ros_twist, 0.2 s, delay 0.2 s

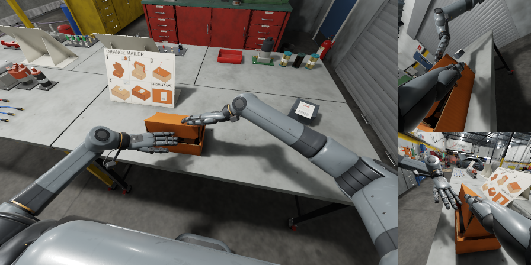R 506 77 143, -42 25 -87, 39 92 7, 29, tips 58 103 74, 33 143 96, 6 153 100, -22 144 97. L 427 257 84, 16 -22 -96, -51 82 -27, 26, tips 58 -103 74, 33 -143 96, 6 -148 107, -22 -143 99. Base. Camera 124 14 653, 61 12 -78, 19 -98 0

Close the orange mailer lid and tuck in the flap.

right_twist: {linear: {x: -0.016, y: -0.002, z: -0.076}, angular: {x: 0.03, y: -0.45, z: 0.01}}
right_gripper: {position: 0.026}
right_thumb: {thumb_x: 0.000, thumb_y: 0.000, thumb_z: 0.000}
right_index: {index_x: 0.000, index_y: 0.002, index_z: -0.005}
right_middle: {middle_x: 0.000, middle_y: 0.000, middle_z: 0.000}
right_ring: {ring_x: 0.000, ring_y: 0.000, ring_z: 0.006}
left_twist: {linear: {x: -0.020, y: -0.001, z: -0.047}, angular: {x: 0.00, y: 0.00, z: 0.00}}
left_gripper: {position: 0.027}
left_thumb: {thumb_x: 0.000, thumb_y: 0.000, thumb_z: 0.000}
left_index: {index_x: 0.000, index_y: 0.000, index_z: 0.000}
left_middle: {middle_x: 0.000, middle_y: 0.000, middle_z: 0.000}
left_ring: {ring_x: 0.000, ring_y: -0.005, ring_z: -0.005}
cmd_vel: {linear: {x: 0.000, y: 0.000}, angular: {z: 0.00}}
